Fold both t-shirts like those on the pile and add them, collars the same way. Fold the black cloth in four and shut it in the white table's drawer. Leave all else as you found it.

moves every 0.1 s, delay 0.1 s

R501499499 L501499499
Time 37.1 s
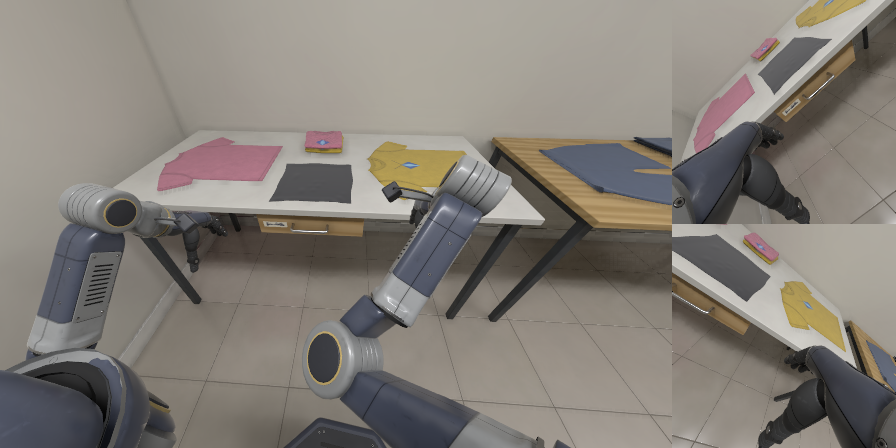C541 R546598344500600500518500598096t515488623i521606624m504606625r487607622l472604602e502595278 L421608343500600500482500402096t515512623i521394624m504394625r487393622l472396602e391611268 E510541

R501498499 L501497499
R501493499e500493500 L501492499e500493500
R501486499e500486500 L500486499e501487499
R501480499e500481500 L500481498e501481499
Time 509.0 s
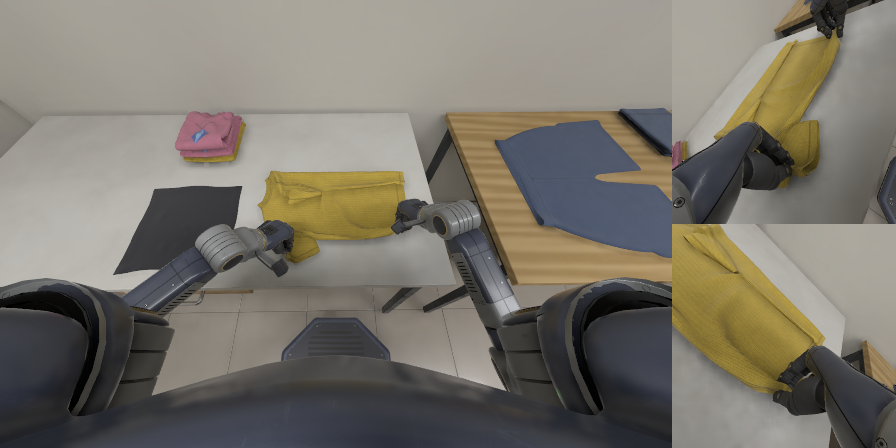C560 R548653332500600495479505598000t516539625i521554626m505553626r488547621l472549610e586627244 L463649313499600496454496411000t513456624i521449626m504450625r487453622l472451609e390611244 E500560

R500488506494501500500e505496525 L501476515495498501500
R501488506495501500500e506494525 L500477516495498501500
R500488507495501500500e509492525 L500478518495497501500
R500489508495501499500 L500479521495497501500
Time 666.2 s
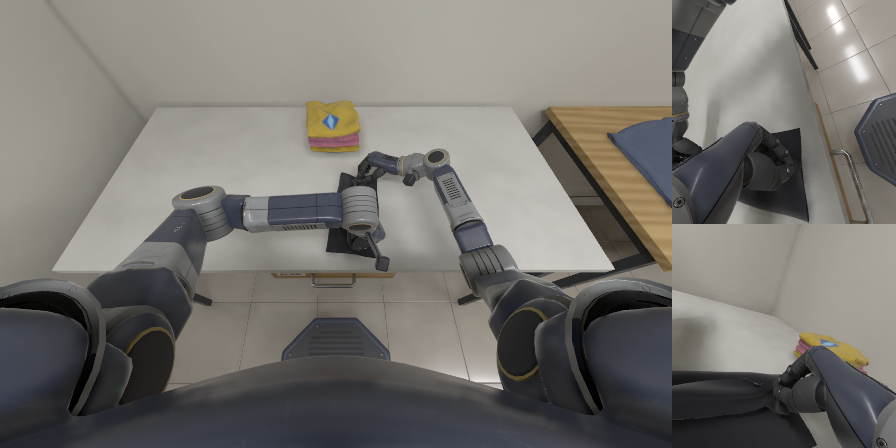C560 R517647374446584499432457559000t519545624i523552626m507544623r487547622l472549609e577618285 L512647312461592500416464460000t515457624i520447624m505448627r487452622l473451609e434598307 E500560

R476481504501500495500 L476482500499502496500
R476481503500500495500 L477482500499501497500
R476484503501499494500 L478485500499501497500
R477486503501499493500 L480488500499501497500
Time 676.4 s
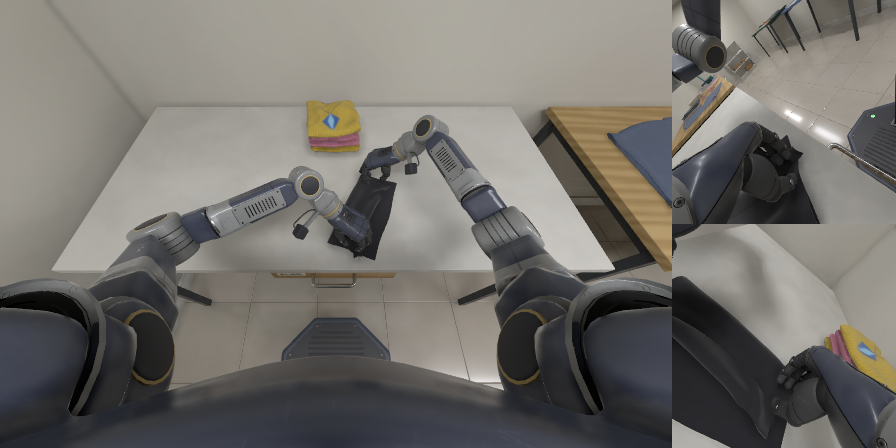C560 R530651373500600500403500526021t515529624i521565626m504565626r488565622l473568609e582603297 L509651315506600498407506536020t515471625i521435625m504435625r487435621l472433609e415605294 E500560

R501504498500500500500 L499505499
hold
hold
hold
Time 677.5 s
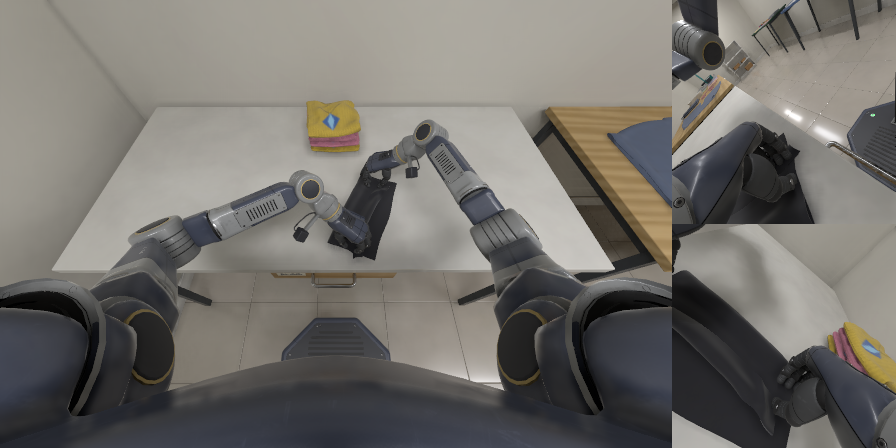C560 R530654373499600500403499525021t515529624i521565626m504565626r488565622l473568609e581604297 L509654315506600498407506536020t515471625i521435625m504435625r487435621l472433609e415606294 E500560

R499502499
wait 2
Rt500495501i500504500m500504500r500504500l500504500 Lt501504499i500497500m500497500r500496500l500497500
R501501498t500485500i500512500m500512500r500510500l500511500 L501501499t501514499i500488500m500488500r500489500l500488500
R503501498t500474499i500520500m500518500r500517500l499520500 L502501498499499500500t501526499i500480500m500485500r500486501l499481500
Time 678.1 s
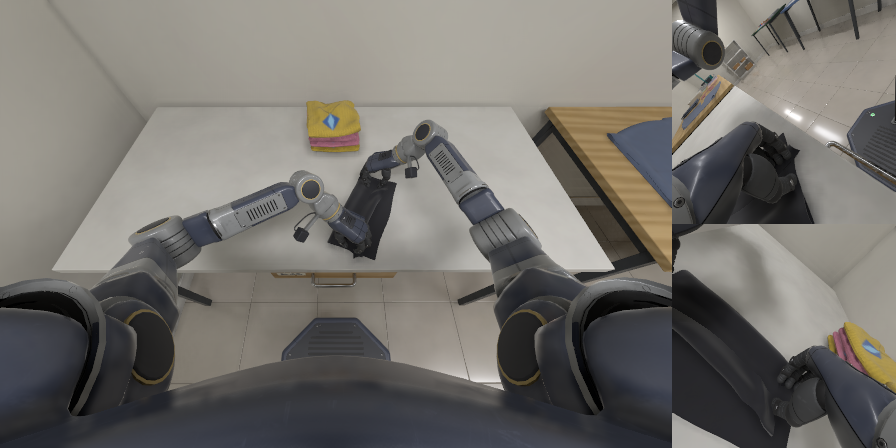C560 R530654373499600500403499525024t515528624i521567626m504567625r488567622l472570609e581604297 L509654315506600498407506536023t515472624i521434625m504434625r487433621l472431609e415606294 E500560

R504502498t501463497i500524500m500522500r500523500l500519499 L503501498t501536498i500474500m500479501r500481501l499478498
R504502498t501460495i500521500m500524500r500519501l501518496 L503501498500500501500t501539496i500469498m500476500r500476500l500479495
R504501498t501467494i500519499m500518500r500517499 L502502498t502533494i500483499m500480499
R503501498t500481494i500516498m500514499r500510499 L502501498t502521494i500494499m500489499r500488499
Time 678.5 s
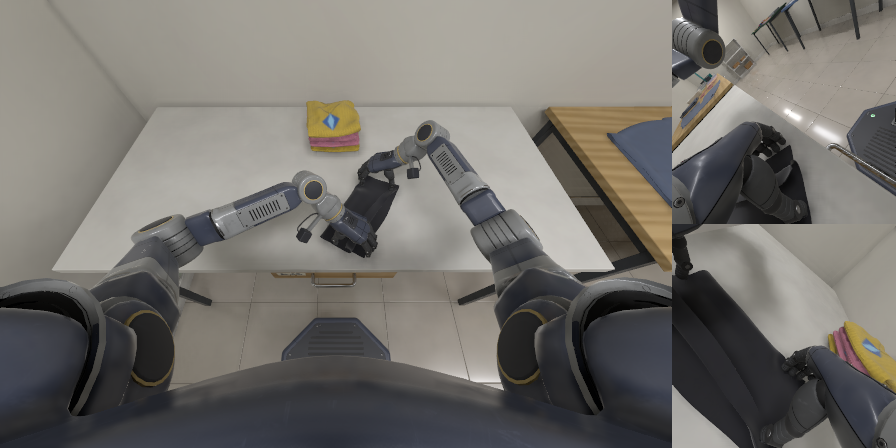C560 R532654373499600500403499525092t516487622i521594626m504593626r488592623l473594607e581604297 L511654314505600498407505535093t516511622i521400625m504407626r487407623l472404606e416606294 E500560

R503501498t499504502i500507499m500509499r500506499 L503500498t500509497i500502501
R503501498t499512504i500499500 L503500498t499490504
R502500498t499515505i500496501 L503500498t498483506
R502500498500500500500i500497500m501500500 L503500498t499484506
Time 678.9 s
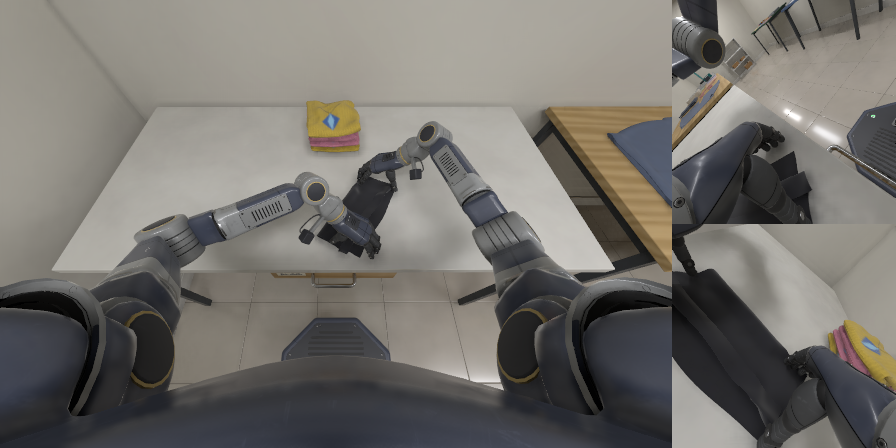C560 R533655372499600500403499525096t515486622i521602625m504604625r487600622l473597605e582605296 L512655313505600497407505535096t516520620i521399625m504400625r487400622l472400605e417606295 E500560

R503501498t500505501i500498500m500499500 L503501498t500487504
R503501498t500507502i500496501m500497501r500496500l499500501 L503502498501500500500t500489503
R503502498t500514503i500492502m500494501 L503502498t500488502
R504502498t500519503i500490502m500493501 L503502497t500489501
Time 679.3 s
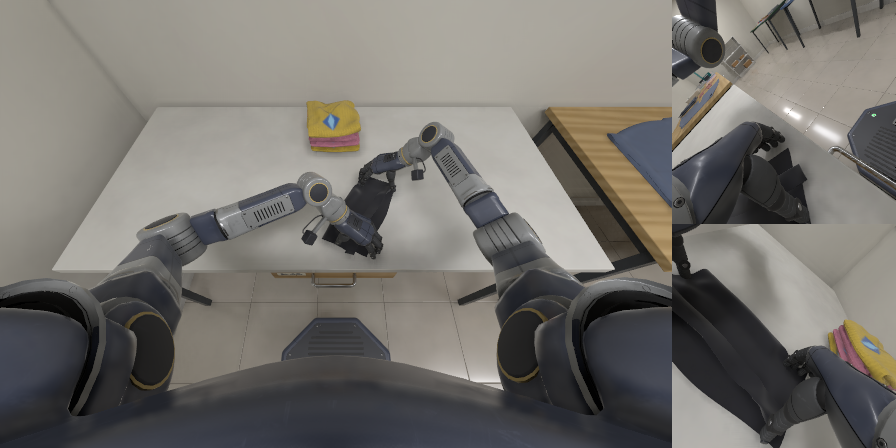C560 R534655372499600500403499525093t515494624i521599626m504604625r488598622l472598606e583605296 L513655313504600499406504535095t515510623i521400626m504400625r487400622l472400605e418606295 E500560

R504502498 L503502497499500500500t501490501
R503503498r500499500l500499500 L504502498
R502503498t501506500i500499500r500498500l500499501 L503501499
R503502498500500501500t501500500i500501500l500498501 L503501498t501496502
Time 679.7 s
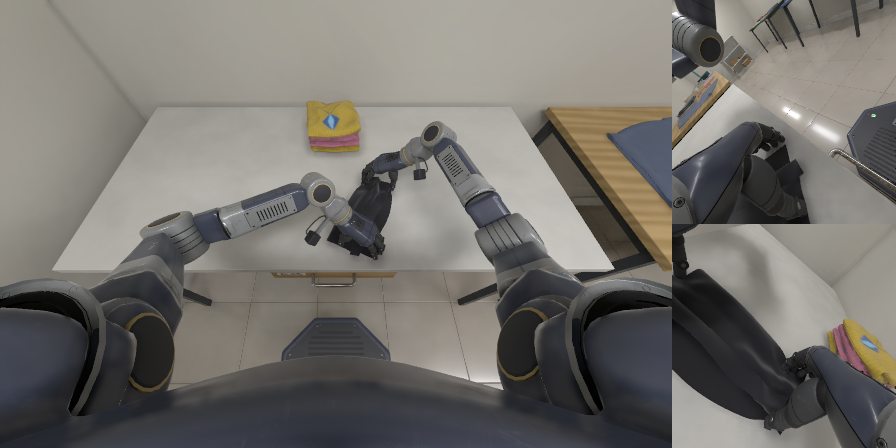C560 R536654372499600500403499525073t514507627i521591627m504598626r488596622l472596606e583605296 L515655313503600498406503535089t515504624i521400626m504400625r487400622l472400605e419606297 E500560

R503502498t501496499i500502499r500498500 L503501498
R503502497t500493499i500503499m500501500 L503501497
R504501497t500492499 L503501498500501500500t501496501
R504501498r500498500l500499500 L503501497
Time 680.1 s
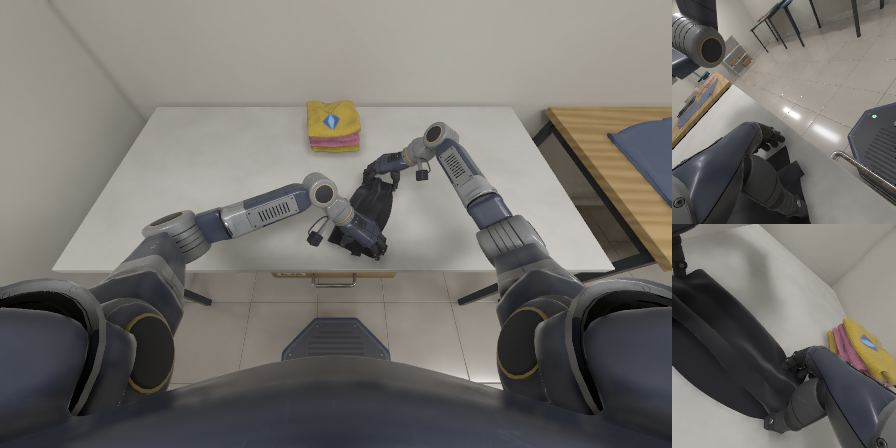C560 R537654371499600500403499525078t514503626i521594626m504598626r488594622l472595607e584605294 L516654312502600498406503535090t515505625i521400626m504400625r487400622l472400605e420606297 E500560

R503501498t501495499 L503502498t501497501
R503501498i500501500 L503501497500500499500
R503502498t501496499 L503501497t500497501
R504502498 L503502498500500500500t500497500
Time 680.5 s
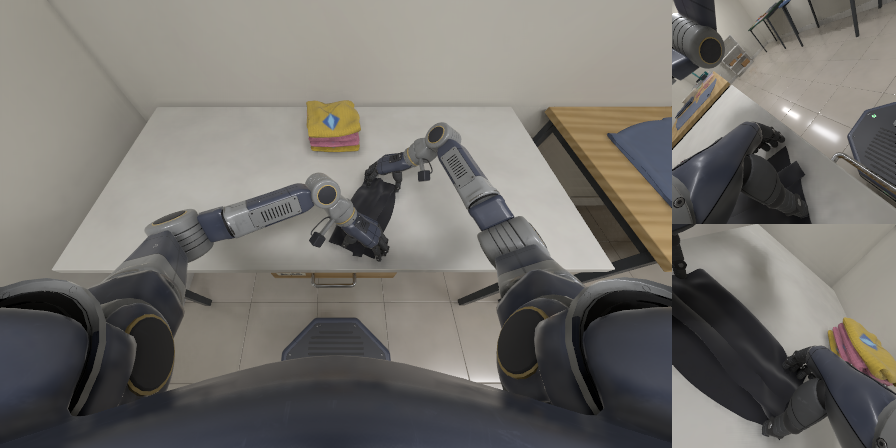C560 R538655371499600500403499525083t515499625i521595626m504599626r488592621l472594607e585606294 L517654312502600499407503535090t515505625i521400626m504400625r487400622l472400605e421606297 E500560

hold
Ri500501500 L501501499
hold
Lt500498501
hold
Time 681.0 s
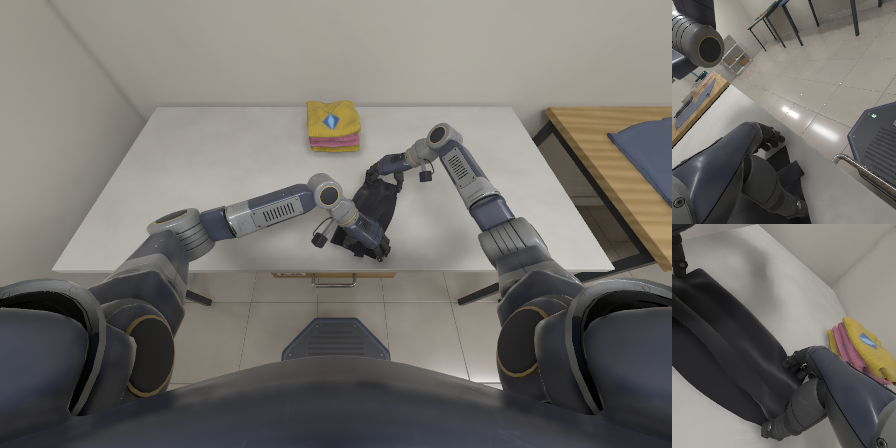C560 R539655371499600500403499525085t515498625i521596626m504599626r488592621l472594607e585606293 L518654312502600499406502535090t515505624i521400626m504400625r487400622l472400605e422606298 E500560

hold
R500496499 L500497499
R500492499 L499492499t500499500
R500488499t500499500 L499488499
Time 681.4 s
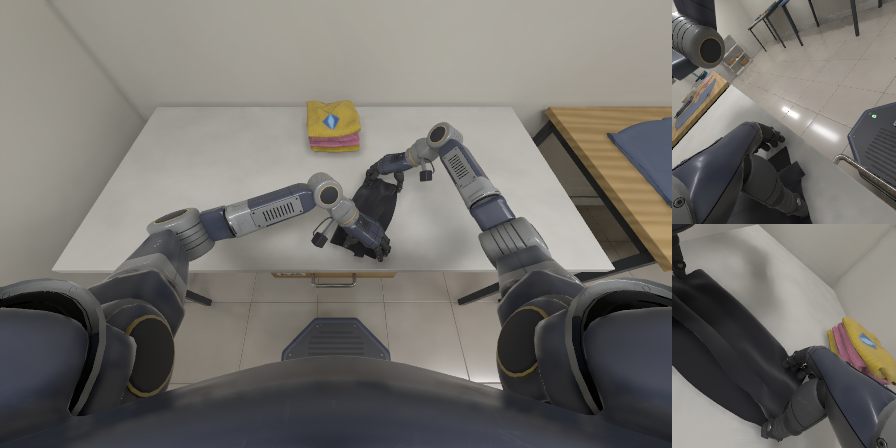C560 R539654371499600500403499525085t515497625i521596626m504599626r488592621l472594607e585606293 L518653311502600499407502535089t515504625i521400626m504400625r487400622l472400605e422605298 E500560

R500487499500501500500t500496500i500504500m500501500r500508500l501504498 L500488498500499499500t500502499
R502487501500505500500 L502488498500495500500
R505487504500509500500i500502499 L504489499501490501500
R507487505500511499500r500502500l500501500 L505489499501488501500
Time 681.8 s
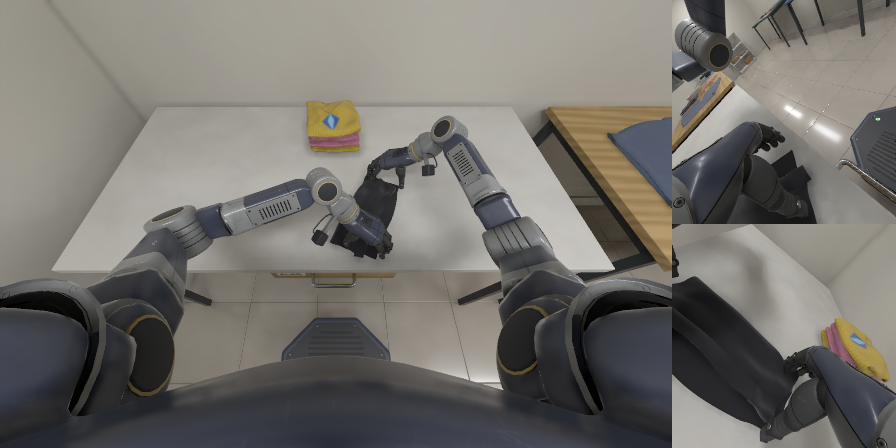C560 R540648372499600500405499532092t515493625i521600626m504599626r488600622l473598605e587605293 L519648311502600499404502528091t515506624i521400626m504400625r487400622l472400605e421604299 E500560

R507487504500512499500 L504490499500488500500t500501500
R506487504500512499500 L504490499500488500500e498496502
R505488504500511500500l499502499 L504490498501488501500
R503492502500506500500 L503494498501493501500
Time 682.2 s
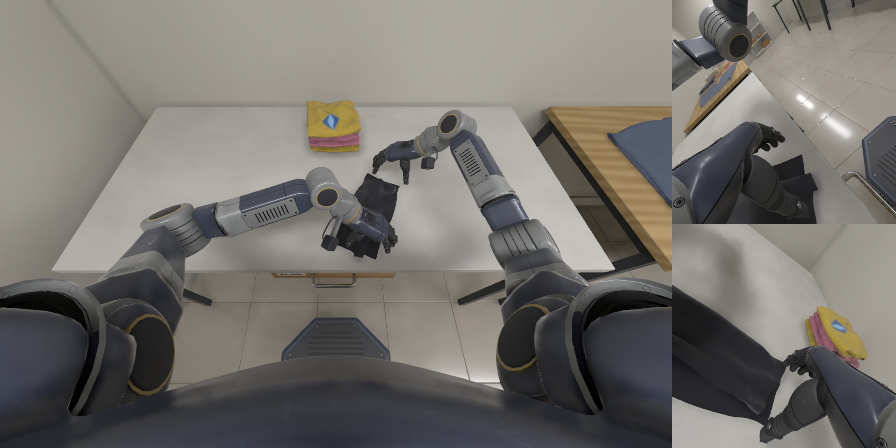C560 R543643374500600500412500547092t515493625i521600625m504600626r488601622l473598606e589605292 L521644311501600500401501512092t515507624i521400626m504400625r487400622l472400605e420603299 E500560

hold
hold
hold
R499502497t500502499i500495500m500497499r500496500l500501500 L498501500500502500500t500495500i500504500m500504500r500504500l500503502
R499504495t500510499i500487500m500489499r500488500l501495503 L497503500500504500500t500487500i500511500m500512500r500511500l501510504
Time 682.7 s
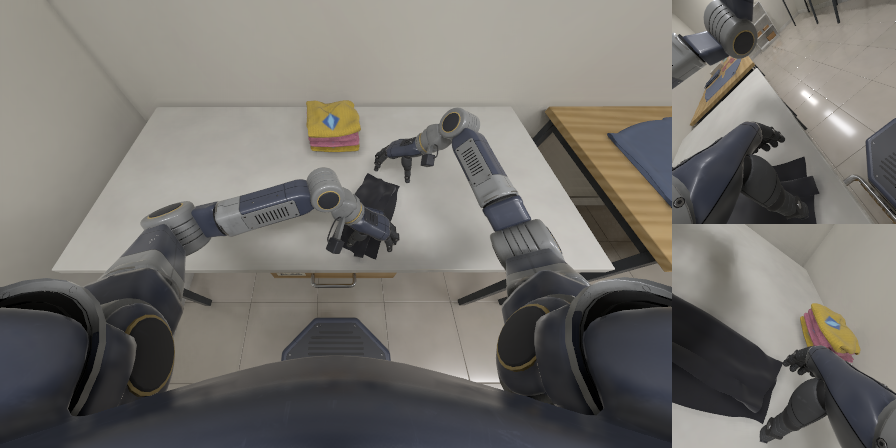C560 R543642374500600500413500550092t515493625i521600625m504600626r488601622l472600604e589604291 L521643311501600500400501508092t515507624i521400626m504400625r487400622l472400605e420602299 E500560

R499504495t500510500i500488500m500488500r500488500l501493503 L496504500500504500500i500511500m500512500r500511500
R499504495500499500500t500511500i500488500m500487500r500488500l501491504 L496504500500504500500t500489500i500510500m500512500r500511500l500507503
R499505495t500513500i500488500m500488500r500488500l500493503 L496504500500505500500t500488500i500510500m500512500r500512500l500512501
R499505495t500512500i500490500m500489500r500489500l500487502 L497504500500505500500t500488500i500510500m500511500r500512500l500512500
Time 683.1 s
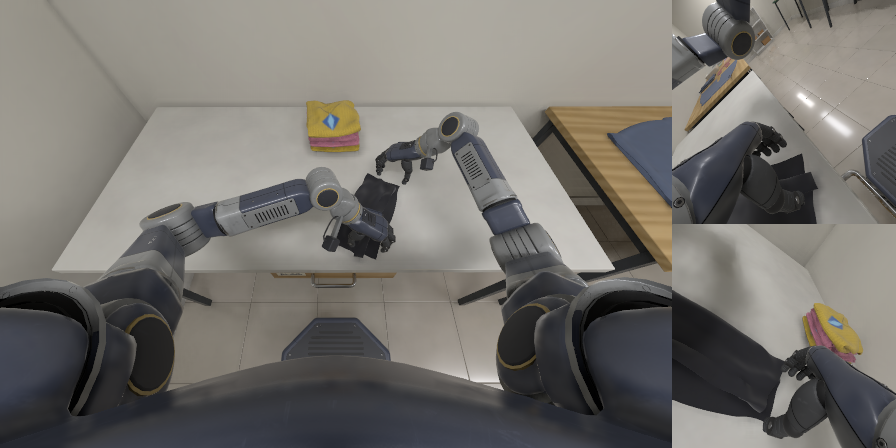C560 R543644373500600500413500549068t515504625i521586625m504587625r488587622l473594607e589606290 L520645311500600500401500514066t515494624i521412626m504413625r487412622l473410609e420603299 E500560

R499504495t500510500i500495500m500495500r500495500l500487501 L497504500500505500500t500496500i500509500m500505500r500505500
R499504495500499499500t500503500i500498500m500497500r500497500 L497504500500505500500t500498500m500504500r500504500
R499504495t500502500i500499500l500498499 L496504501500504500500t500499500i500502500m500501500
R499504495t500501500i500497500l500499500 L496504500500504500500t500488498i500505499m500504499
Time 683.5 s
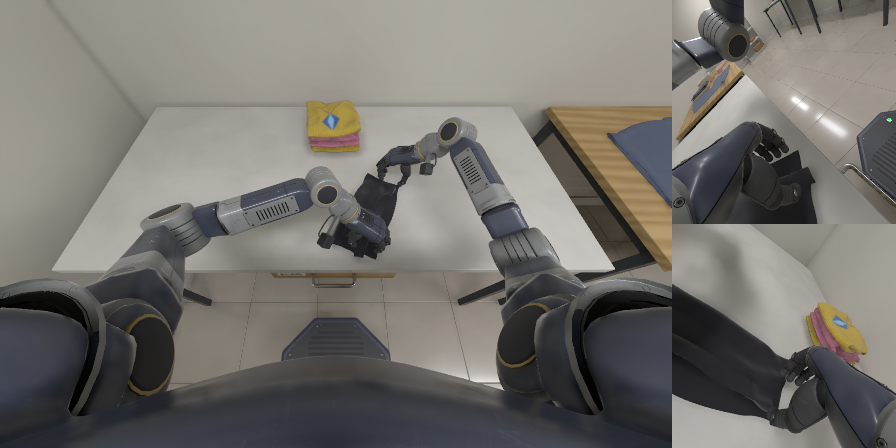C560 R543646371500600500412500548046t515517625i521577625m504577625r488578622l473579610e589607289 L519647312500600500402500522047t515485625i521423626m504423625r487422622l473422609e420603299 E500560

R500504495t500509498i500494499m500497499e502501497 L497504500500505500500t500498500i500502500m500501500
R500504495501499500500t500503500i500499500m500499500e502500497 L497504500500505500500i500499500
R500504495t500499500i500502500 L497503500500504500500i500498500
R499504494500499500500 L496504501500504500500
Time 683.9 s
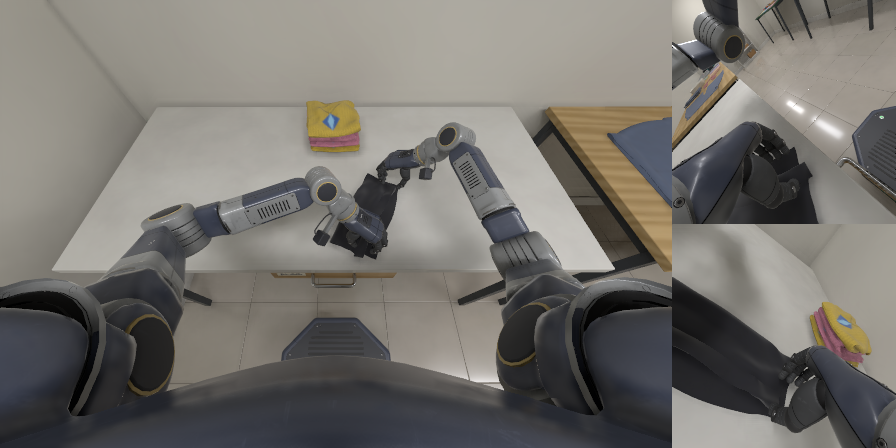C560 R543649369500600500412500547037t515522624i521572625m504575625r488577622l473578609e590608287 L518649312500600500404501528040t515480624i521426626m504425625r487424622l473422609e420603299 E500560

R499504494 L496504501500505500500
R499504495 L497503500500504500500
L498502500500502500500
hold
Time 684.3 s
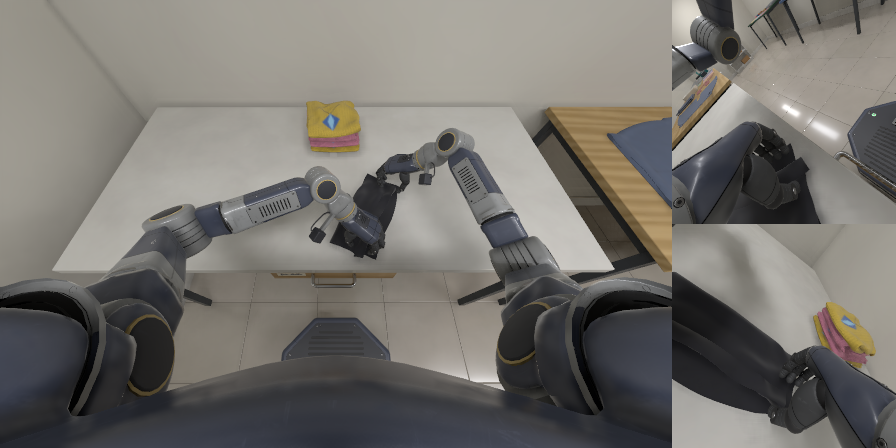C560 R543651367500600500412500547042t515518624i521575625m504575625r488577622l473578609e590610285 L516651313500600500406501534042t515482625i521425625m504425625r487424622l473422609e421604299 E500560

hold
R499501499 L499501499500500499500
R499503499499500499500 L499502499500500498500
R499503499499500498500 L499503499500500498500
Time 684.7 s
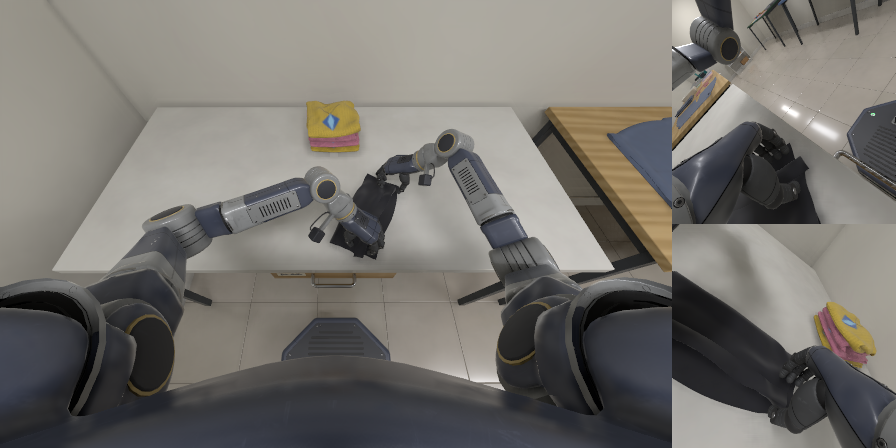C560 R543651367500600500412500547042t515518624i521575625m504575625r488577622l473578609e590610285 L516651313501600499406501535042t515482625i521425625m504425625r487424622l473422609e420604298 E500560

R499503499499500498500 L499503499500500498500
R499503499499499498500 L500503499499500498500
R500502499 L500503499499500498500
R500501499 L499502499
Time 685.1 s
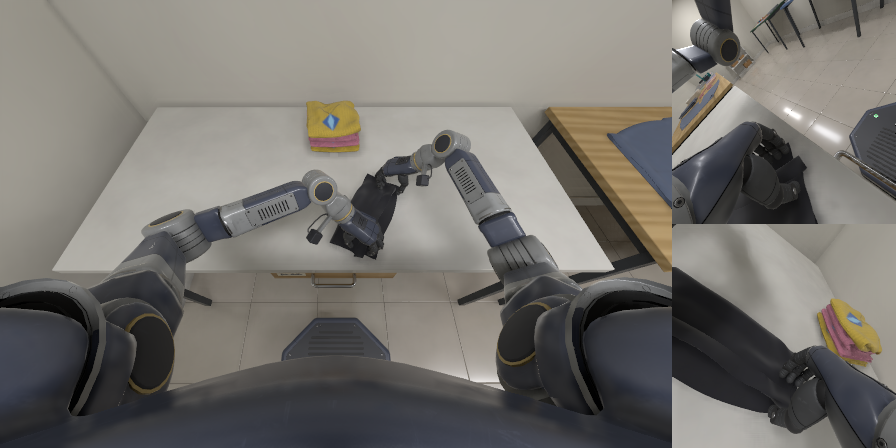C560 R543653367503600498411504546042t515518624i521575625m504575625r488577622l473578609e589610286 L516653313504600499406504535042t515482625i521425625m504425625r487424622l473422609e420606297 E500560

L499500499500500499500
hold
hold
hold
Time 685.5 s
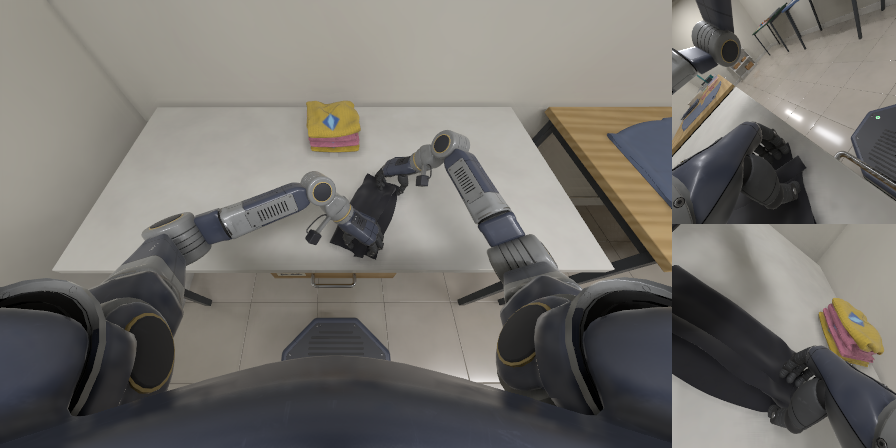C560 R543654367504600498411504546042t515518624i521575625m504575625r488577622l473578609e589610286 L516653313506600498407506535042t515482625i521425625m504425625r487424622l473422609e419607296 E500560

R499500499 L499501499
R499501499 L499502499
L500502499
R500501499 L500501499
hold
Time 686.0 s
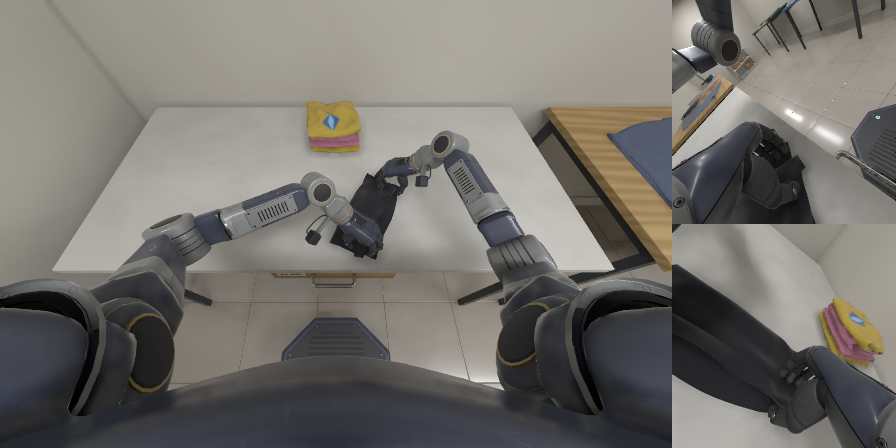C560 R543654367504600498411504546042t515518624i521575625m504575625r488577622l473578609e589610286 L516654313506600498407506535042t515482625i521425625m504425625r487424622l473422609e420607296 E500560

hold
hold
L499502499
R499500499
L499502499
hold
R500500500
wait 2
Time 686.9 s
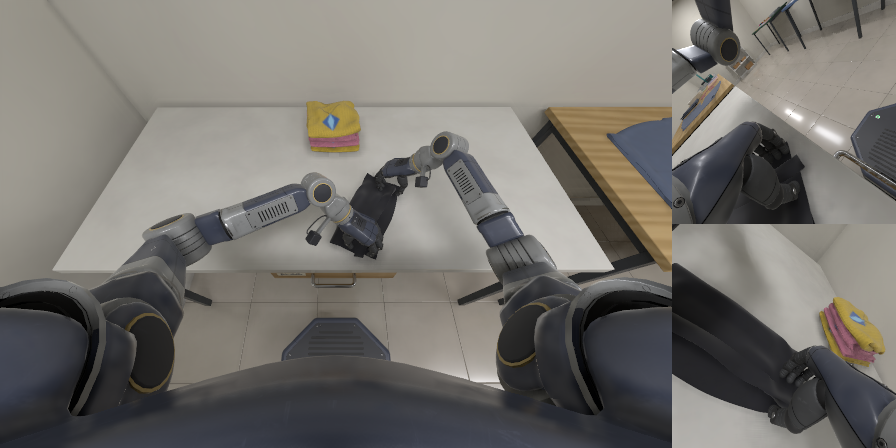C560 R543655367503600498411504546042t515518624i521575625m504575625r488577622l473578609e589610286 L516654313505600498407506535042t515482624i521425625m504425625r487424622l473422609e420607296 E500560

R500500499m500501500
Rm500501501 Lt500501500
hold
Rt500504500i500497500m500497500r500496500l500497500 Lt500496500i500504500m500504500r500505500l500505500
R498500500499501499500i500496500m500495500r500495500 L498502499t500495500i500505500m500505500l500506500
R497500500t500504500i500496500r500495500l500496500 L497502500499500498500i500505500m500505500r500506500l500506500
R497500500t500504500i500496500m500495500r500495500l500496500 L497502500t500496500i500505500m500505500r500506500l500506500
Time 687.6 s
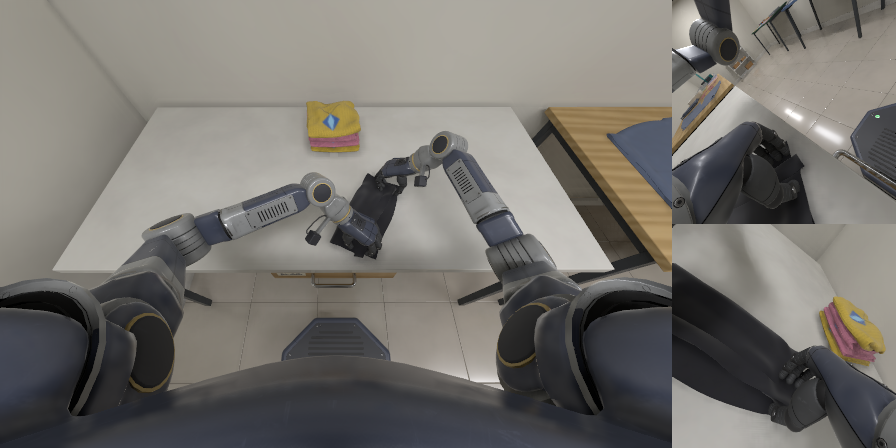C560 R543655368504600498412505547036t515521624i521572625m504572625r488573622l473575609e589610287 L516654313506600498407506535036t515480624i521429625m504429625r487428622l473427609e419607296 E500560

R498500501500500499500i500496500m500496500r500495500l500496500 L497502500499500498500t500496500i500505500m500505500r500506500l500505500
R498500501t500504500i500496500m500496500r500495500l500496500 L497502500499501498500t500496500i500505500m500505500r500506500l500505500
R497500501499500499500t500504500i500496500m500496500r500495500l500495500 L497502500499501498500t500496500i500505500m500505500r500506500l500505500
R497499501t500504500i500496500m500496500r500495500l500495500 L497502500499500498500t500496500i500505500m500505500r500506500l500505500
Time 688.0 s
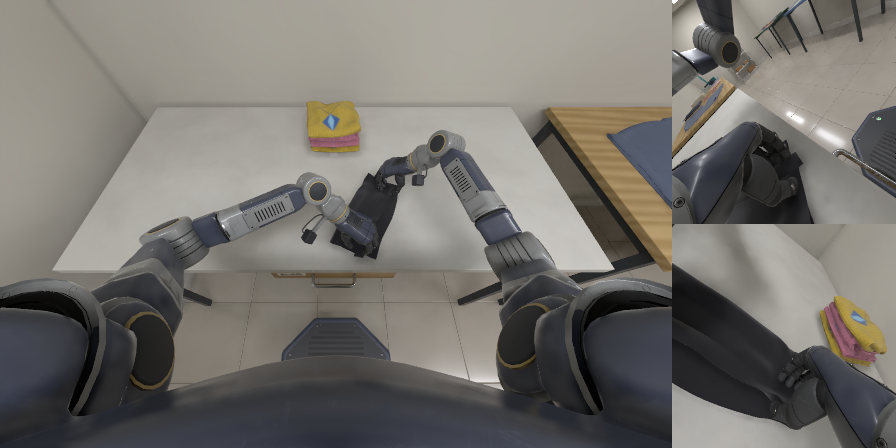C560 R542655368505600497412506547027t515525624i521568625m504567625r488567622l473570610e588609288 L514654314508600497407509536025t515475624i521435625m504435625r487436622l472433609e418608294 E500560

R497499501t500504500i500496500m500496500r500495500l500495500 L497502500t500496500i500505500m500505500r500506500l500504500
R497500500500500499500t499504500i500496500m500496500r500495500l500495500 L497502500499500498500t500496500i500505500m500505500r500506500l500504500e497500499
R497500500t499504500i500496500m500496500r500495500l500494500 L497502500t500496500i500505500m500505500r500506500l500504500
R497499501t499505500i500496500m500496500r500495500l500494500 L497502501500500498500t501496500i500505500m500505500r500506500l500504500
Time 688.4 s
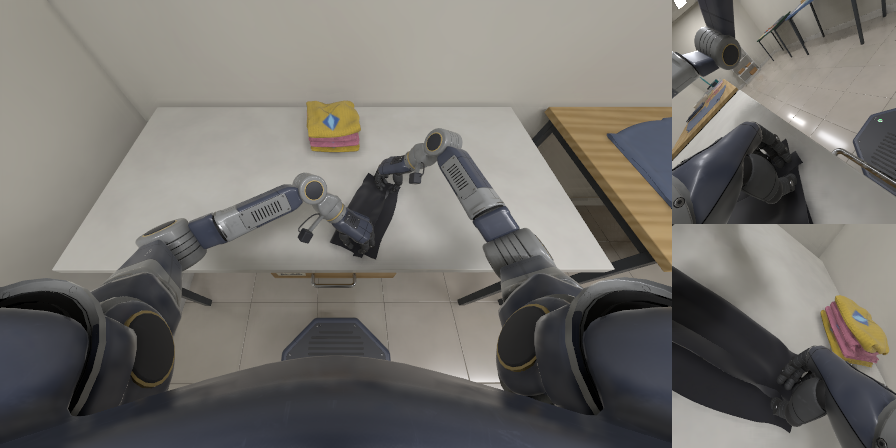C560 R541654369506600497412507547018t515529624i521563625m504562625r488560622l472564610e588609289 L513654314511599496407511535014t514471624i521441626m504441625r487443622l472439609e417608293 E500560

R497499501t500505500i500496500m500496500r500495500l500494500 L497502500499500498500t500496501i500506500m500505500r500506499l500504500
R497499501499500499500t500506500i500496500m500496500r500495500l500494500 L497501500499500498500t500497501i500506500m500505500r500506499l500504500
R497500501t500506500i500496500m500495500r500494500l500494500 L497502500499500498500t500496500i500506499m500506499r500505500l500504500
R497500501t500506500i500495500m500495500r500494500l500494500 L497502501499500498500t500494500i500507499m500506500l500505500
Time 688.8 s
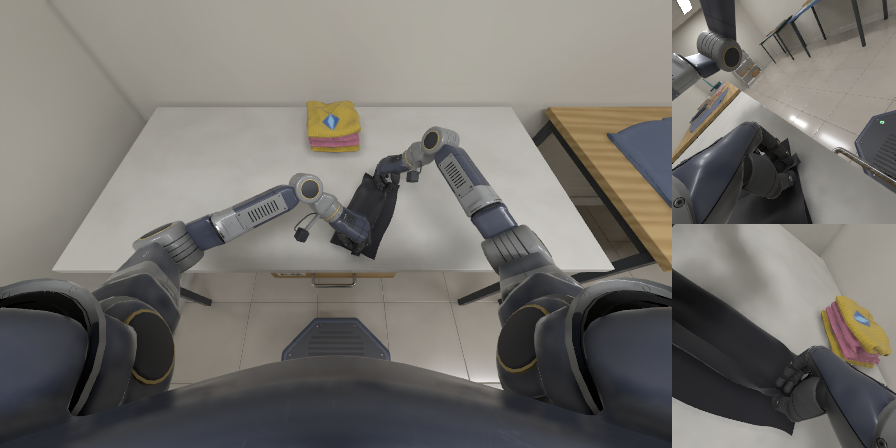C560 R539654369507600496412509546006t515536625i521557625m504557625r488553622l472555610e587608291 L512654315514599495407515535004t515466625i521447626m504447626r487451622l472445609e415609291 E500560

R497499500t500506500i500495500m500495500r500494500l500494500 L496502501t500493499i500506498m500506499l500505500
R498499500500500499500t500507499i500495500m500495500 Lm500507499l501505500
Rt500509499i500494500m500494500 L498503500500500500500t501490497i499506498m500505497
Rt500504499i500493499m500494500 L499503500t503476491i498513495m501509495
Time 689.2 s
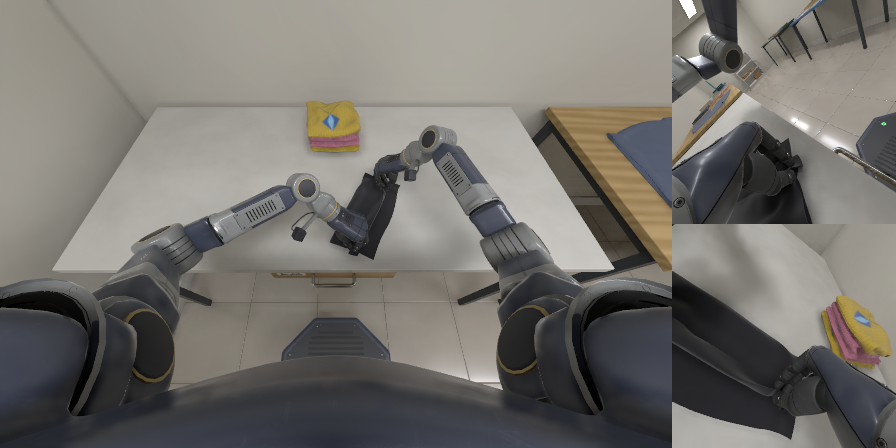C560 R538654370508600495412509546002t515537626i521555626m504553626r488548622l472549610e586607291 L511654315515599494408516535001t514465625i521449626m504448627r487453622l472450609e415609291 E500560

Rt500506498i500496498m500497498 Lt505465483i498520491m501512493
Rt502520493i499489496m500494496 Lt505464481i498521490m501513493
Rt503534486i498484493m501491495 Lt506466482
Rt505542479i497480490m501490494 Lt507470484
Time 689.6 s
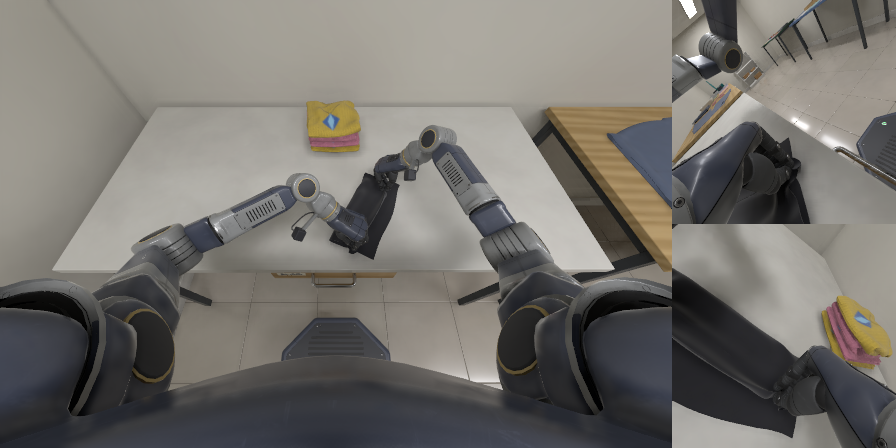C560 R538654370508600495412509546000t514537626i522550626m504550625r488547622l472549610e586607291 L511654315515599495408516535000t512457623i521452625m502451625r487454622l473451609e415609291 E500560

hold
Rt506540480m501489495
hold
hold
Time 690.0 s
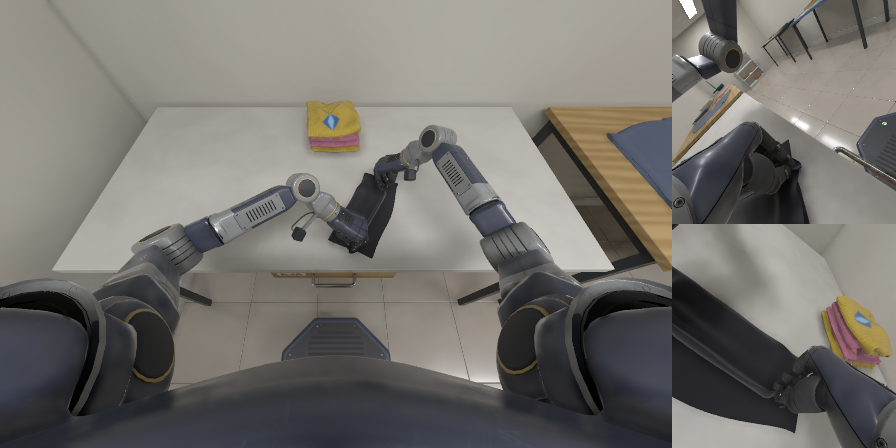C560 R538654370508600495412509546000t515541625i523551626m508550626r488547622l472549610e586607292 L511654315515599495408516535000t512456622i522452625m502451625r487453622l473451609e415609291 E500560

Rm497489494
hold
R500499499 L499500499
R499496500501500501500 L498496499500500501500
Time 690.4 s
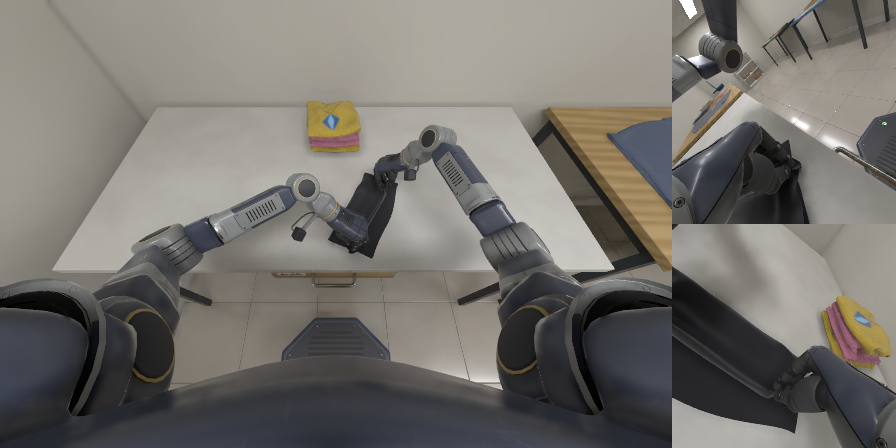C560 R538654370508600495412509546000t515541625i523551626m507551626r488547622l472549610e586607292 L511654315515599495408516535000t512456622i522452625m502451625r487453622l473451609e415609291 E500560

R499492501501500502500 L498493499500500502500
R499490500 L498491499
R499489499501499501500 L498490499500500501500
R498490500502499501500 L498490499501499501500
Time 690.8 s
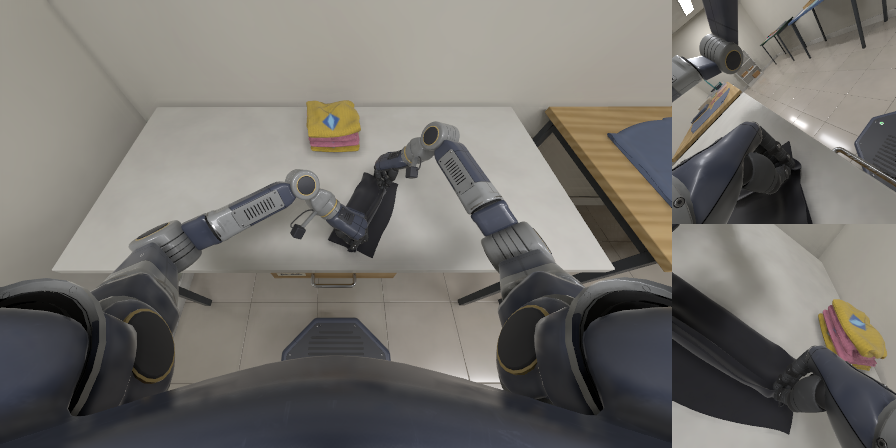C560 R538651370506600496412508546000t515541625i523551626m507551626r488547622l472549610e587607291 L510651315513599495407514535000t512456622i522452625m502450626r487453622l473451609e415608291 E500560

R498490501501500502500 L498490499501499502500
R499490500501500502500 L498490500
R499490500 L498491500500500501500
R499490500501499501500 L498491499500499501500
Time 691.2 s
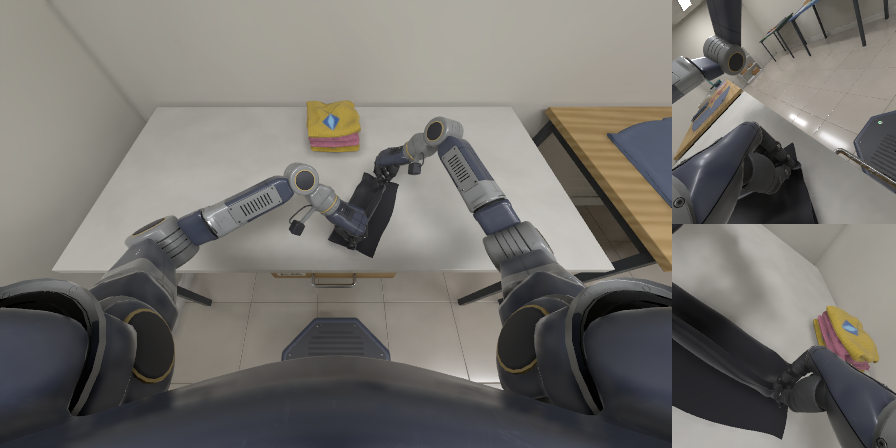C560 R537647370504600498411504546000t515541625i523551626m507551626r488547622l472549610e587606291 L510647316511599496407512534000t512456622i522452625m502450626r487453622l473451609e414606293 E500560

R498492500 L499493499501499501500
L499496499
hold
hold
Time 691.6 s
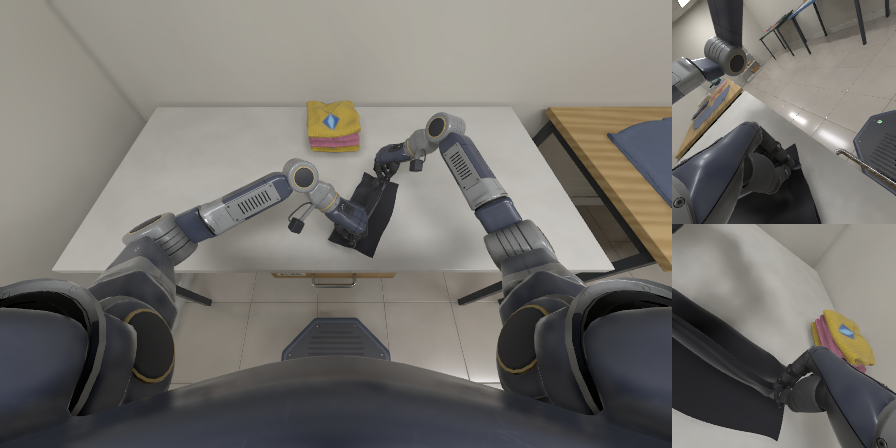C560 R537644371503600498411504545000t515541625i523551626m507551626r488547622l472549610e587606292 L509645316510599497406510533000t512456622i522452625m502450626r487453622l473451609e413605294 E500560

hold
R494496502e499495505 L495497501
R487493504501499501500e496493509 L489494503500499501500
R484492505 L487493503500498501500
R485492506500499500500 L487493503500498501500
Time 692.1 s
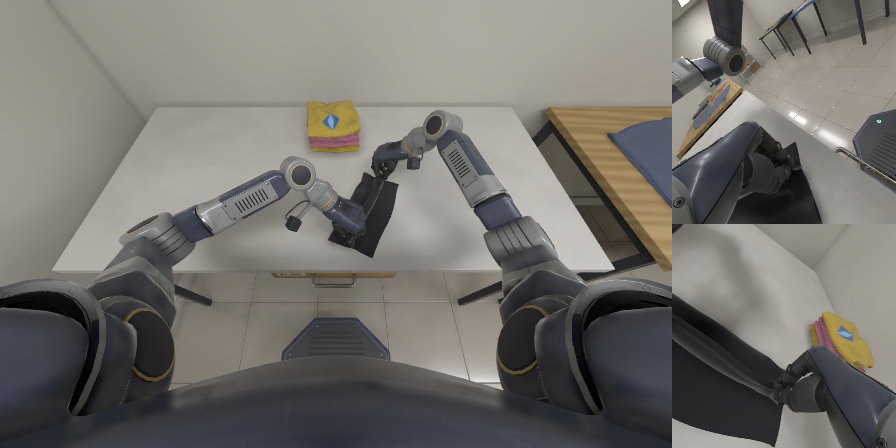C560 R534643372502600499411503545000t515541625i523551626m507551626r488547622l472549610e586604294 L507643317509600497406510533000t512456622i522452625m502450626r487453622l473451609e412604294 E500560

R485492506500499500500 L488493503500498501500e492493500
R485492505501499500500 L488493504500498501500
R485492505501499501500 L488493504500498501500
R485493505501498501500 L488494503500498501500
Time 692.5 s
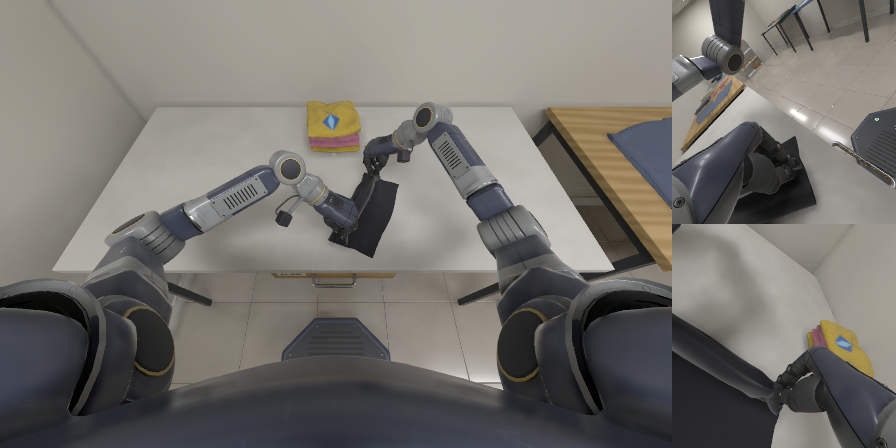C560 R526639375502600499410502543000t515541625i523551626m507551626r488547622l472549610e582601299 L501640319508600497405508530000t512456622i522452625m502450626r487453622l473451609e407601292 E500560

R485497505 L488497502500498502500
R484500504500498500500 L488500502
R484502504500498500500 L488501501501498501500
R485502504501498501500 L489502501501497501500
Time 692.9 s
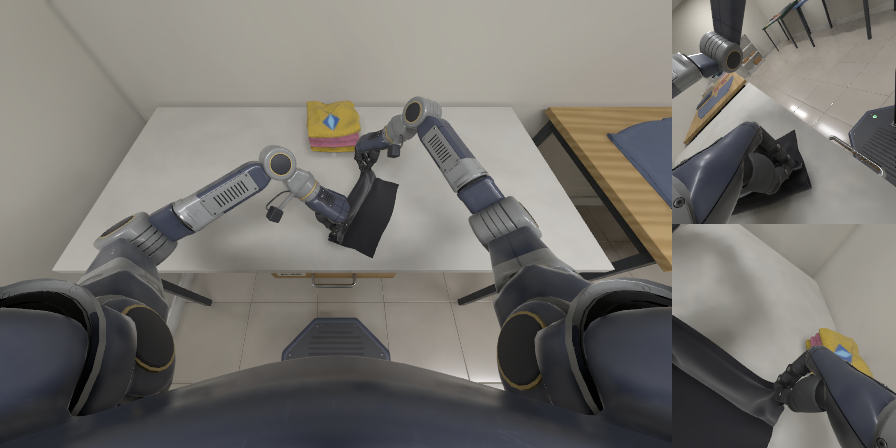C560 R520639377501600499408502540000t515541625i523551626m507551626r488547622l472549610e578599302 L496639320506600498404506527000t512456622i522452625m502450626r487453622l473451609e405601290 E500560

R485502503501498501500 L489502501500497501500
R484502503501497500500 L489502501500498501500
R485502504 L489501502500498501500
R485502504500498501500 L489501502500498501500
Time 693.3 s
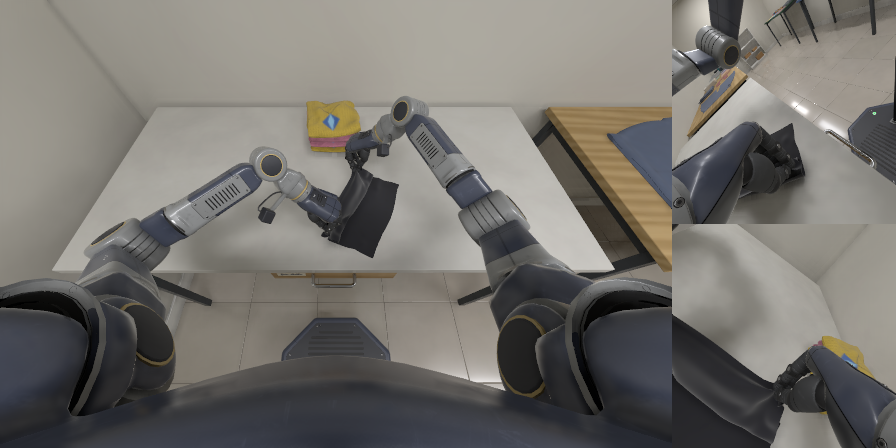C560 R513640379501600500407501537000t515541625i523551626m507551626r488547622l472549610e574599304 L492640321505600498403505524000t512456622i522452625m502450626r487453622l473451609e403602288 E500560

R484502503500497501500 L489502501500498501500
R484502503 L489502501500498501500
R486504502501498500500 L490504500500498501500e494499495
R488506501 L491506499501498501500e494499495
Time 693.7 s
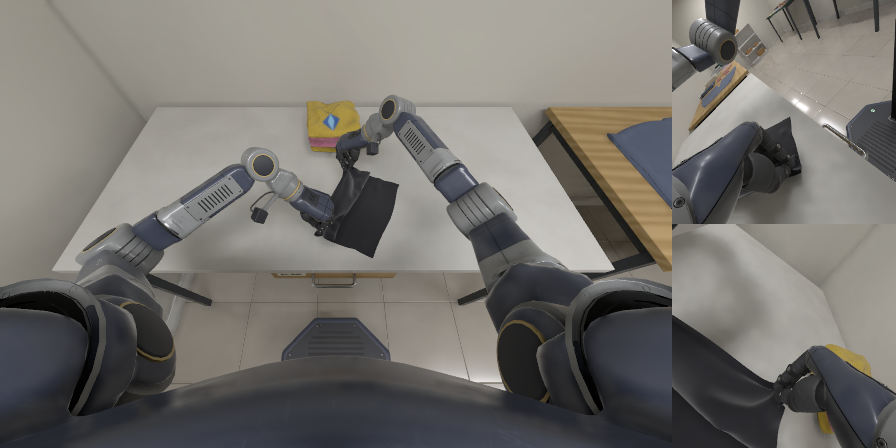C560 R506641381500600499406500534000t515541625i523551626m507551626r488547622l472549610e568597307 L487641322504600498402504521000t512455622i522452625m502450626r487453622l473451609e400602285 E500560

R488506500501499500500 L491507499501498501500
R488506500501498500500 L492507499
R488507500500498500500 L492507499500498501500
R488507501e489494505 L491507499
